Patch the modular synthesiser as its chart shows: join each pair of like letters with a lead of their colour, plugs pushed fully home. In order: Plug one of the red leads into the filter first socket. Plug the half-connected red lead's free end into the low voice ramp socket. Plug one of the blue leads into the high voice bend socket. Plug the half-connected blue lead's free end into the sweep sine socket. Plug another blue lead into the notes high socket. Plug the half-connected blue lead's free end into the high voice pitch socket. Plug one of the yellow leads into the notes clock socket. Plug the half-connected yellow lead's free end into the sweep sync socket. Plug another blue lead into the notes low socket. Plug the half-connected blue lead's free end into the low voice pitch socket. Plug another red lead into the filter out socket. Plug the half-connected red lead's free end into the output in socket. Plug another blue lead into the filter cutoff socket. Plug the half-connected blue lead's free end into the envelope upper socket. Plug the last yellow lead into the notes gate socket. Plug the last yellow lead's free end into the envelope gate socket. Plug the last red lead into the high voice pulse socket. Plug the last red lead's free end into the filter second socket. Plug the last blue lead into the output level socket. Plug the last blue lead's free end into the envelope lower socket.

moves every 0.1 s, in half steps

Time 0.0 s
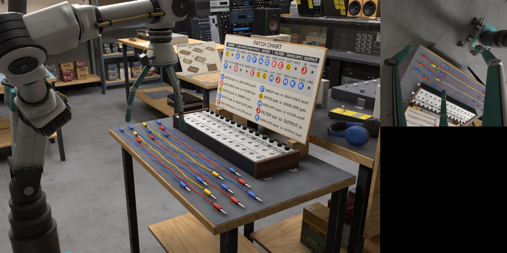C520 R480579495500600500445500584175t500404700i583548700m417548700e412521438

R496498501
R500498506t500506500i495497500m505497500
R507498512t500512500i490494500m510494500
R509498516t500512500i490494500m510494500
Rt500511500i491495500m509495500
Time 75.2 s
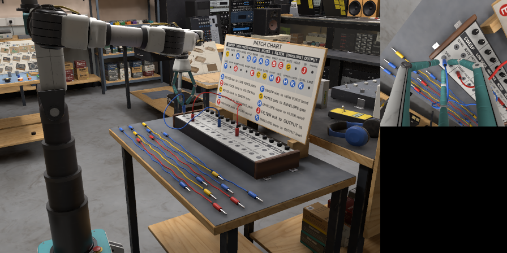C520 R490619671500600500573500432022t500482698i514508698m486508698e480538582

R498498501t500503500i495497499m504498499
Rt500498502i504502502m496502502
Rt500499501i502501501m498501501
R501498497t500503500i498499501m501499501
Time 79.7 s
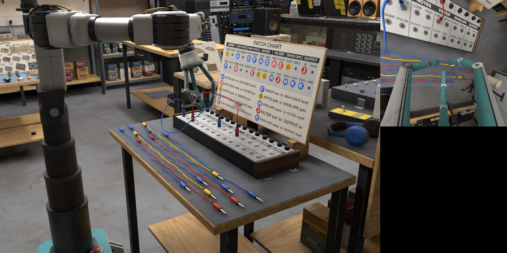C520 R512598582529593476515471405026t500481700i517510700m483510699e485522513

R540520370491534478500
R543524371491534478500
R546526374492534480500
R547532375490536480500
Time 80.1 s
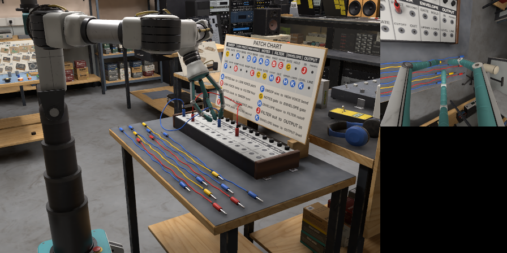C520 R520603560535587466492466406026t500481700i517510700m483510699e479523500

R549536377491536478500
R550540378491536478500
R553544381491534478500
R552552384491534478500
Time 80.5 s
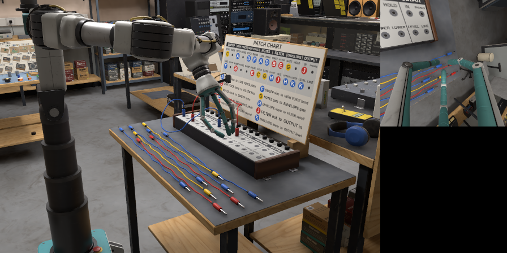C520 R529610539536581454469464412026t500481700i517510700m483510699e474526492

R554560388491534478500e485520478
R550572394492532480500
R548580401493528481500
R541592414494520485500
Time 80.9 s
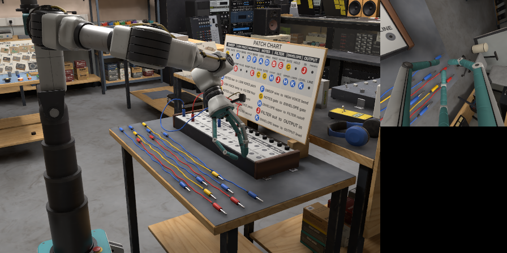C520 R538622520536575444450465421026t500481700i517510700m483510699e472530489

R533600433496512491500
R521594455
R511580474
R503550490
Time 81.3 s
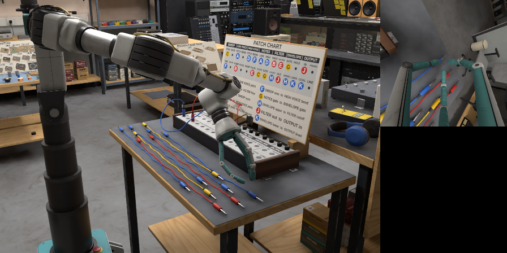C520 R542637512535573442446465424026t500481700i517510700m483510699e473537491

hold
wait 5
R497496503
hold
hold
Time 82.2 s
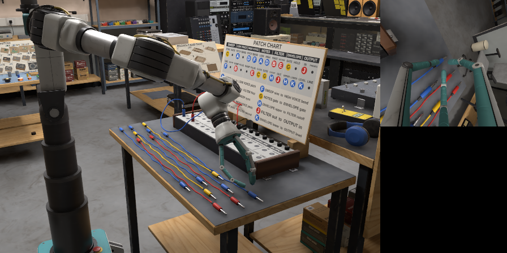C520 R542639512536573442446465423026t500481700i517510700m483510699e473538492

R504514494500504500500
R508534488
R510546487500504500500
R507546491
